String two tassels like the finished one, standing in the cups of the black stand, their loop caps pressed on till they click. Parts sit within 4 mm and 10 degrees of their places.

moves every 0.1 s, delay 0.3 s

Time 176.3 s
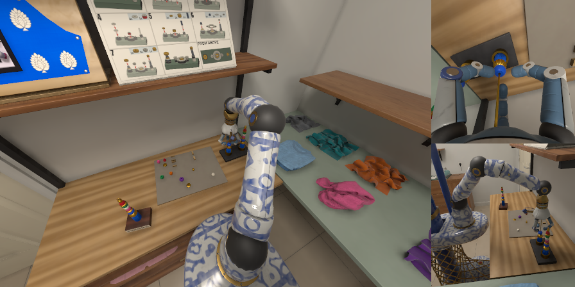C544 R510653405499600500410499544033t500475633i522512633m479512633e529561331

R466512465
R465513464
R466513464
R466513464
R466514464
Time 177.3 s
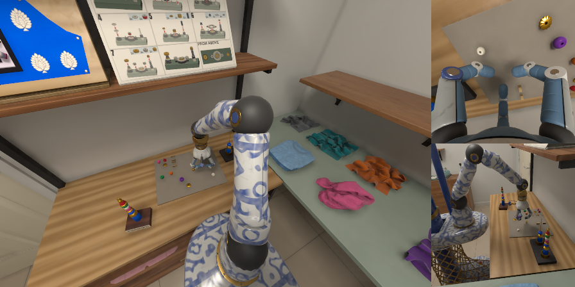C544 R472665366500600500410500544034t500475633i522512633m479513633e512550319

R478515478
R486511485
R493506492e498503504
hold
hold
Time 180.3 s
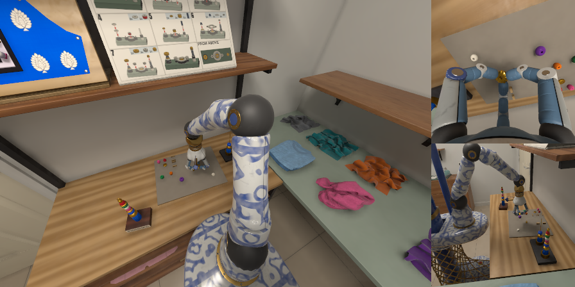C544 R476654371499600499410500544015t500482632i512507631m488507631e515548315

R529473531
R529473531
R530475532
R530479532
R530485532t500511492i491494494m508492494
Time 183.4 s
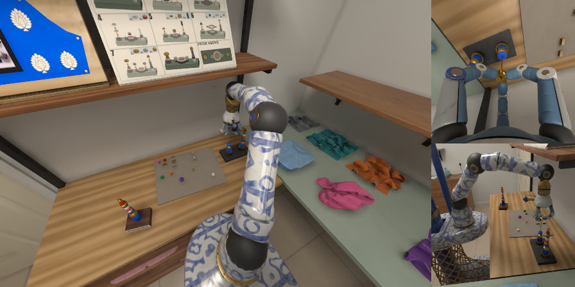C544 R515636408499600499410500544015t500481632i513506631m487506632e530560330

Rt500510492i496496498m504493497
Rt500508493i498497499m502495498
R500502500t500507495i499498500m501496499
R500504500t500506496i500499500m501497499
R500508500t500505496m501498499
R500513500t500504497
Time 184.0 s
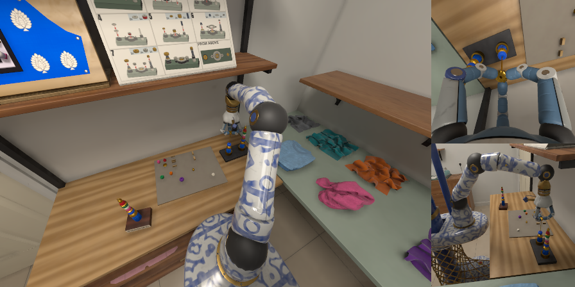C544 R515636409499600500410499544016t500481632i513506632m487507632e530560330

R499520500i499499499
R500525499t500503498
R500527500m501498499
R500527500t500502499m501499499
R500522499t500501500i500499500
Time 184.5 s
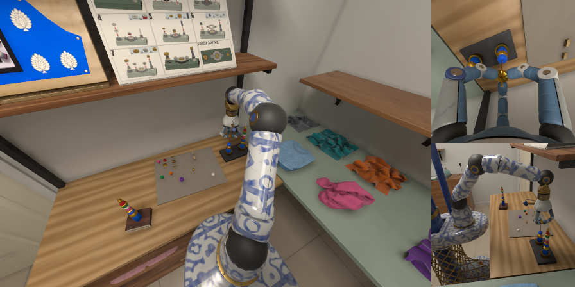C544 R515646408499600499410500544018t500481631i515507632m486507632e531562331

R501516499t500499500i501500500m499500500
R500508500t500499500i501501500m499501500
Rt500498499i502501500m498501500
R500500500t500497500i503502500m498501500
Rt500496500i505503500m495503500
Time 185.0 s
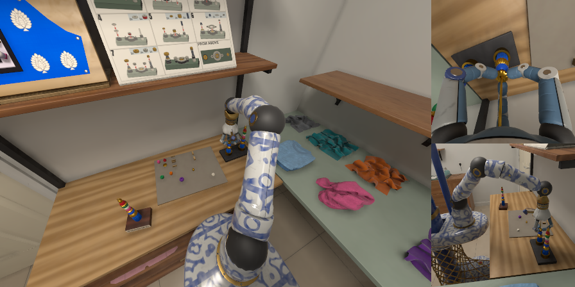C544 R515655408499600499410500544020t500480632i515507633m485508632e531565334

Rt500498501i504503500m496503500
Rt500499501
R499499500i501502500
R496495498m499501500
R491490494t500501500i499500500m501500500
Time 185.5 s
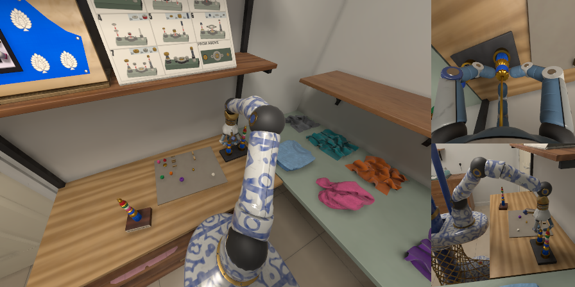C544 R515655408499600500410499544029t500477632i520511633m480511632e531565334

R479491488500501500500m501500500
R467495483
R458500485500503500500
R453505489500505500500
R451508493500505500500e480504506
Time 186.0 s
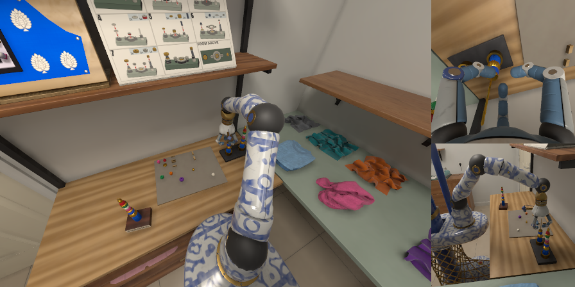C544 R506652404499600500411499545029t500478632i519511632m481511632e527560331

R451508494499505500500e480507508
R452508494500506500500e478507508
R452509495500506500500e476508508
R452509495500506501500
R452509494500506501500
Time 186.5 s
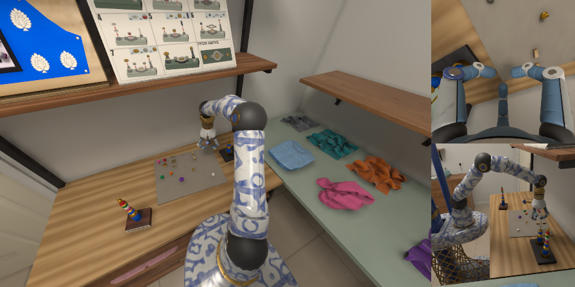C544 R479656399500600499416500554028t500478632i519511632m481511632e515562333

R451509494500506500500
R451509495500505500500
R452509495501505501500
R452509494501506501500
R452509494500506501500
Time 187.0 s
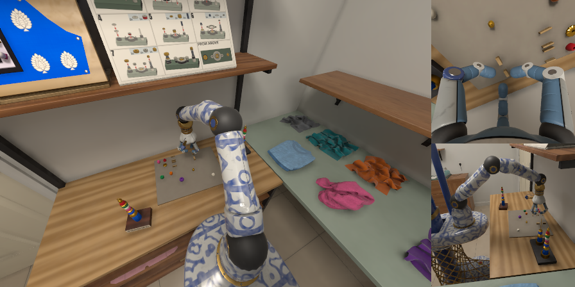C544 R452661396500600499423501563028t500478632i519511632m481511632e500569338

R451509495500505501500
R452509495501506500500
R453510494501506500500
R455513495500505501500
R460514496500505501500
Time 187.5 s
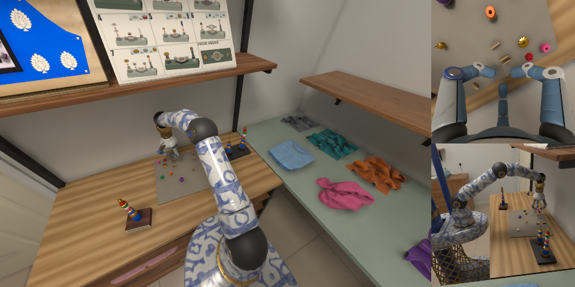C544 R423667393500600499431501573028t500478632i519511632m481511632e481581339

R471513497501504501500
R482510498501502500500
R492505499
hold
hold
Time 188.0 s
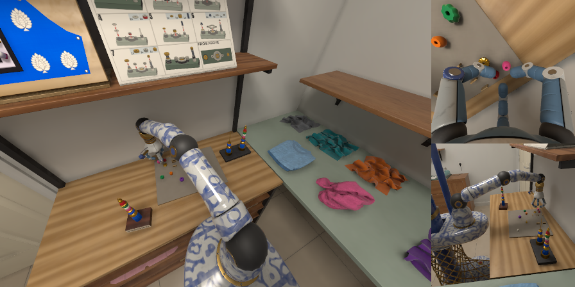C544 R407673391500600498437501577028t500478632i519511632m481511632e466597338

hold
R500505501
R501510501
R501513500
R501513500t500502500i498499500m502499500
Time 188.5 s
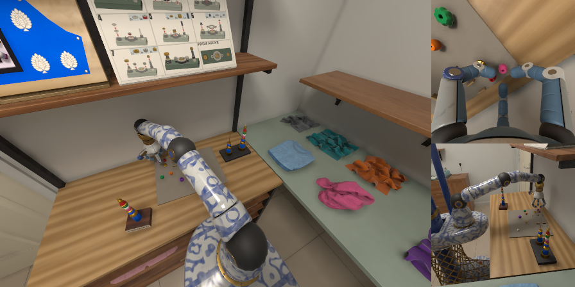C544 R407675391500600499437501577028t500478632i519511632m481511632e466598338

R500513500t500505500i496498500m504498500
R501512500i496498500
R501507500t500504500i496498500m504498500
Rt500504500i496498500m504498500
Ri496498500m504498500
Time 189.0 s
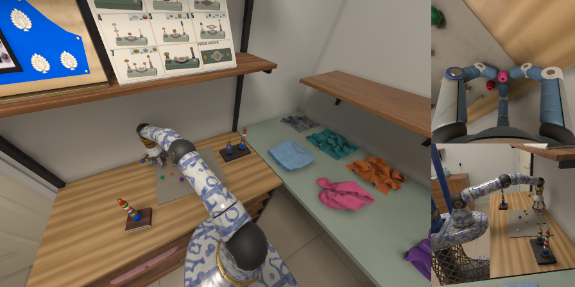C544 R407682391500600499437501577021t500482632i516509633m484509632e466601339

Rt500504500i496497500m504497500
Rt500500499i498499498m502499498
Rt500502497i496497496m504497496
R500499500
R500493500t500502498i496498497
R501485500t500502499i497499498m503499498
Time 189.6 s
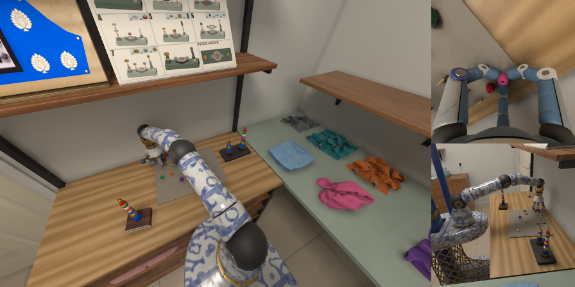C544 R407682391500600499437501577015t500484633i513508633m487508633e466601339

R507475501
R515469503500499500500
R528469505500497500500
R540474507500495500500e534465505
R546477508499495500500
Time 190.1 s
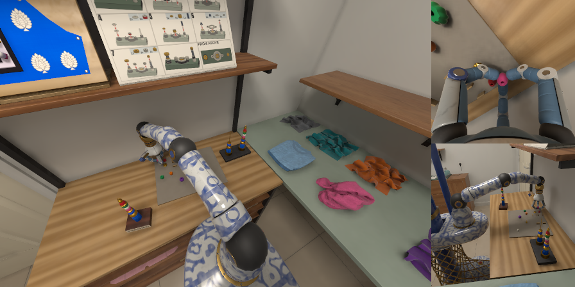C544 R410672392500600499436501577015t500484632i513507632m487508632e469594338

R547478508499495500500
R546478508500494500500
R546478509500494500500
R547479509499495499500
R547480508499495499500
